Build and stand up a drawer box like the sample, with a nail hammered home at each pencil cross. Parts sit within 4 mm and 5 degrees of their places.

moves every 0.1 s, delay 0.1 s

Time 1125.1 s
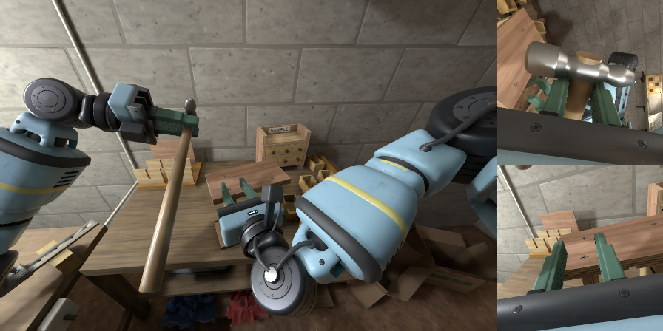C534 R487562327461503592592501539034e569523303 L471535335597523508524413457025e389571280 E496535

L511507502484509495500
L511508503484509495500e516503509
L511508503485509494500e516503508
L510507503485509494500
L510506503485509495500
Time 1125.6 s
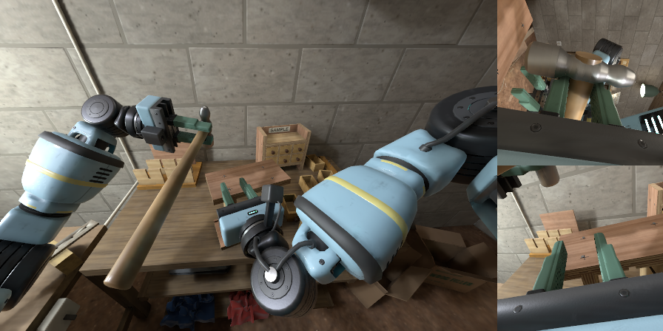C534 R487562327461503592592501539034e569523303 L477539337598512486509402481025e398573284 E496535

L510507503485509495500
L510507503486508495500
L508512503488507496500
L506517502491505498500
L503519501495502499500
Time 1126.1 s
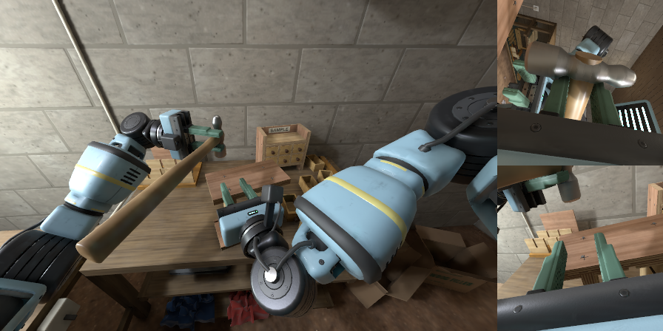C534 R487562327461503592592501539034e569523303 L482546338596499471500400504025e407577287 E496535

L501515500
L500509500
hold
hold
hold
L498465496502501505500e494474508
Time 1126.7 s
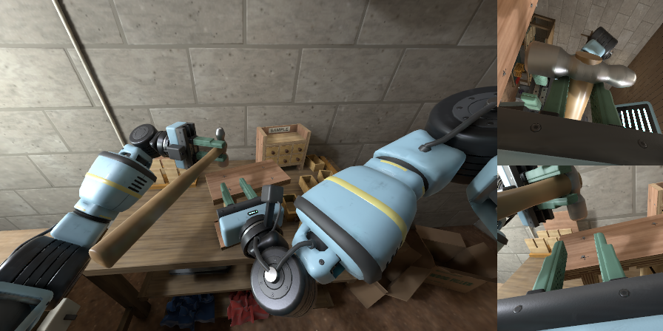C534 R487562327461503592592501539034e569523303 L482550339596498471500400505025e408579286 E496535

L497447493504501509500e493458513
L498513495503501507500e493497498
L500599500500500502500e496548480
L499549502e498527490
L499430500e502464514
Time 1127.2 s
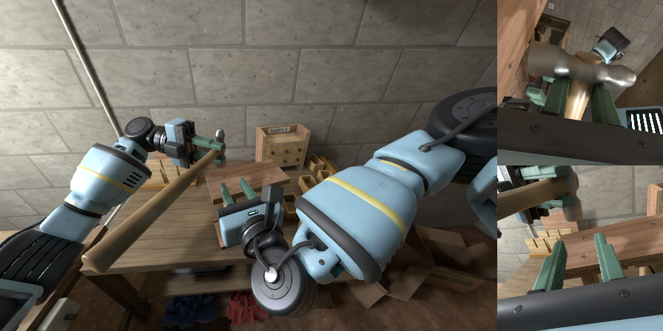C534 R487562327461503592592501539034e569523303 L481560337595506470506400501027e405580285 E496534

L501439499
L502548498e499524490
L500578502
L498476502
L500421499e501455517
